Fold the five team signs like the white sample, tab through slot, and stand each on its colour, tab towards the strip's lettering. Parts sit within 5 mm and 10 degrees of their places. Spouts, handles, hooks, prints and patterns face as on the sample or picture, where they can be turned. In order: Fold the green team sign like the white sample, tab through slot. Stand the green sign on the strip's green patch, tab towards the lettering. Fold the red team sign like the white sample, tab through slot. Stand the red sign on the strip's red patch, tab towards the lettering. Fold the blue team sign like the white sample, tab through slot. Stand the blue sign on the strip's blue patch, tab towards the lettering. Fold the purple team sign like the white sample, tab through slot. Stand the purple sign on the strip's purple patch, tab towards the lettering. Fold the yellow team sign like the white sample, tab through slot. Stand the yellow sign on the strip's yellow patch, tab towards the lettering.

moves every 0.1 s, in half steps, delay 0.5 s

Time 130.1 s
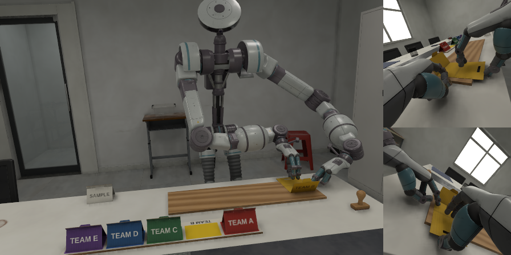C512 R621634545498592461495461408060t521517653i530597655m506597654e509591575 L648645533457590505566528570000t544404617i539364650m507450580e696557646

R502462475506500500500t502506500 Li497513504
R503462467513502500500t502507500
R503466461517502499500
R503472459520500498500e497486476
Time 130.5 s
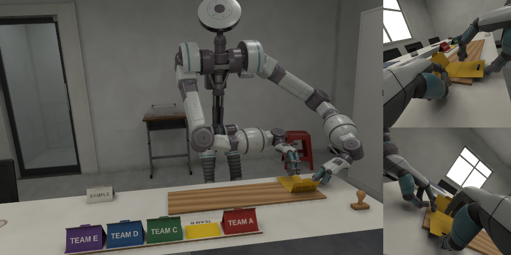C512 R621630546497584446495446416060t521516653i530597655m506597654e511593579 L648645533457590505566528570000t544404617i539364650m507450580e696557646

R502478456522498499500t500501500
R496484454525498500500
R486492453528496499500t499499500 L501516503
R476490446523492499500
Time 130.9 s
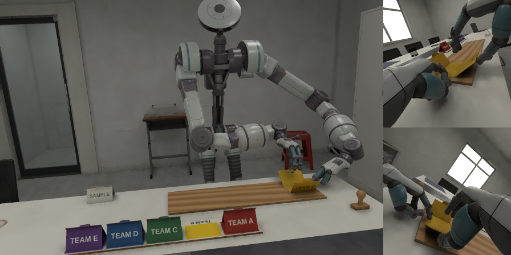C512 R621622541497588452495452413055t522521653i530597655m506597654e510592578 L648645533457590506566528570000t544404617i540364650m507450580e696557646

R468488439517488499500t499498500e451482465 L499516502
R465492435513488500500e448480461
R467500436511488499500t499498500e448482468
R471508442509490499500e456484475
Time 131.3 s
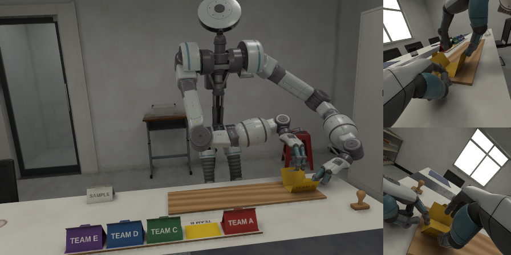C512 R620618533498595468495468406054t523522653i530597655m506597654e509589573 L648645533457590506566528570000t544404617i540364650m507450580e696557646

R477510444511492499500
R485518451518494502500t499500499
R494522456528496503500 Li495512504
R501522466535498503500
